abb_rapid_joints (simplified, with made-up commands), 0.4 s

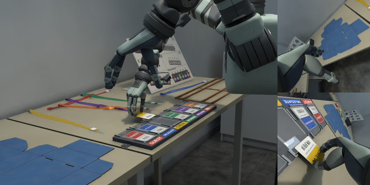R joints 126 24 21 119 -5 2 -78, 443 -90 39, 5 -1 -100, 39 92 1, 39, tips 12 9 105, 20 60 105, 5 62 106, -8 36 47. L joints 155 2 -86 120 -71 -21 -35, 328 458 270, 0 0 -100, -100 0 0, 81, tips 13 10 103, 18 -89 104, 3 -90 105, -11 -90 102. Torso joints 663. Base. Camera 173 1155 427, 20 -95 -24, -98 -20 -2
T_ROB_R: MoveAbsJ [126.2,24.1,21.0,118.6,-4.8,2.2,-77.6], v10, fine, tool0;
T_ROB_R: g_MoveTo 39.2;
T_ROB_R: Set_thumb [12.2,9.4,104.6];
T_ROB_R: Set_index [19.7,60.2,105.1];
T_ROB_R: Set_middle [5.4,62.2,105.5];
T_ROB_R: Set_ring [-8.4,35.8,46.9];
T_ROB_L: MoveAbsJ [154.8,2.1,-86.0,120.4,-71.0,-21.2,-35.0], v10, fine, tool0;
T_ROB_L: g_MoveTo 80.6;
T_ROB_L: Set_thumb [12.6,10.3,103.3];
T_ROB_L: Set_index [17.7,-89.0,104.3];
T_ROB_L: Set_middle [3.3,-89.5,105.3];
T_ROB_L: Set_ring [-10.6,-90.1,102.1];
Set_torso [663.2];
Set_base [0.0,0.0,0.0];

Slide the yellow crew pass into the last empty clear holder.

T_ROB_R: MoveAbsJ [125.9,23.9,21.2,118.5,-4.9,2.7,-77.6], v10, fine, tool0;
T_ROB_R: g_MoveTo 24.7;
T_ROB_R: Set_thumb [13.2,21.3,103.7];
T_ROB_R: Set_index [19.4,57.3,104.6];
T_ROB_R: Set_middle [5.2,55.7,103.8];
T_ROB_R: Set_ring [-8.3,35.8,46.8];
T_ROB_L: MoveAbsJ [154.8,2.2,-85.9,120.3,-71.0,-21.2,-35.0], v10, fine, tool0;
Set_base [0.2,0.1,0.0];
